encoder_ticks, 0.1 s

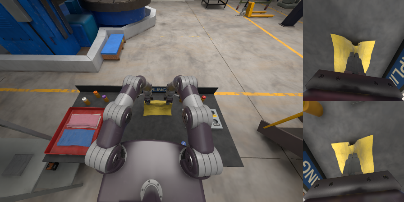R joints -8 63 10 73 0 33 -83, 542 -124 88, 1 0 -100, -100 -1 -1, 2. L joints -15 66 8 71 0 35 -75, 538 59 86, 0 0 -100, 100 1 0, 2. Torso joints 814. Base. Camera 17 3 879, 57 3 -82, 5 -100 0
1960,2768,2167,2875,2047,2424,1108,2,1876,2801,2138,2852,2052,2447,1200,2,814,0,0,2048

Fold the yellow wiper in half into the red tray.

1953,2706,2172,2923,2047,2436,1115,0,1876,2734,2146,2907,2052,2454,1199,0,814,0,0,2048
